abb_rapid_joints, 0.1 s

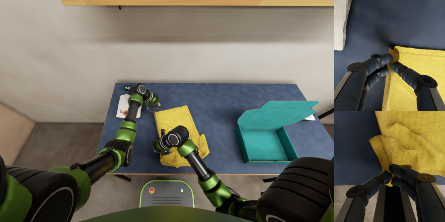R joints -36 -12 121 33 -85 126, 317 24 105, 1 0 -100, 8 -100 0, 0, tips 0 -4 146, 12 8 147, -12 9 146. L joints -7 22 73 38 -81 110, 616 93 66, 0 0 -100, 25 -97 0, 0, tips 0 9 145, 12 -3 147, -12 -3 147. Torso joints 689. Base. Head 0 58. Camera 102 0 880, 53 0 -85, 0 -100 0
T_ROB_R: MoveAbsJ [-36.1,-12.0,120.5,33.1,-85.4,125.7], vmax, fine, tool0;
T_ROB_R: g_MoveTo 0.0;
T_ROB_R: Set_thumb [0.0,-4.1,145.9];
T_ROB_R: Set_index [11.5,8.4,146.8];
T_ROB_R: Set_middle [-11.5,8.9,146.4];
T_ROB_L: MoveAbsJ [-6.6,22.0,73.1,37.5,-80.6,109.6], vmax, fine, tool0;
T_ROB_L: g_MoveTo 0.0;
T_ROB_L: Set_thumb [0.0,8.6,145.0];
T_ROB_L: Set_index [11.5,-3.4,146.7];
T_ROB_L: Set_middle [-11.5,-2.9,146.8];
Set_torso [688.7];
Set_base [0.0,0.0,0.0];
Set_head [0.1,58.0];

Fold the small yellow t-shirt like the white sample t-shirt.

T_ROB_R: MoveAbsJ [-30.8,-12.7,122.0,36.5,-91.1,119.1], vmax, fine, tool0;
T_ROB_R: Set_thumb [0.0,13.5,136.4];
T_ROB_R: Set_index [11.5,-5.5,140.8];
T_ROB_R: Set_middle [-11.5,-3.7,140.6];
T_ROB_L: MoveAbsJ [-7.8,22.8,72.3,37.3,-79.8,110.6], vmax, fine, tool0;
T_ROB_L: Set_thumb [0.0,-7.8,137.2];
T_ROB_L: Set_index [11.5,10.1,140.2];
T_ROB_L: Set_middle [-11.5,10.9,140.2];
Set_base [0.2,0.2,0.0];
